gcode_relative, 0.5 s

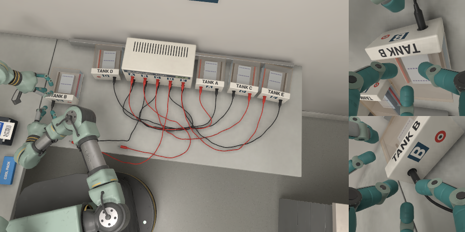R 538 58 82, 88 -20 -44, -43 8 -90, 25, tips 0 -21 147, 18 10 147, -18 11 146. L 626 21 129, -1 -39 -92, 13 91 -39, 28, tips 0 24 148, 19 -11 147, -18 -10 147. Base. Camera 99 -433 1242, 24 -5 -97, -22 -98 0

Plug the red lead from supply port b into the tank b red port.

T1 G91 G1 X-32.7 Y-12.3 Z16.1 A-1.2 B5.0 C17.8 S25.2
T2 G91 G1 X-48.3 Y60.2 Z-23.8 A-3.0 B-7.1 C-9.4 S25.3
T2 M100 (thumb) 0.0 -1.0 -0.3
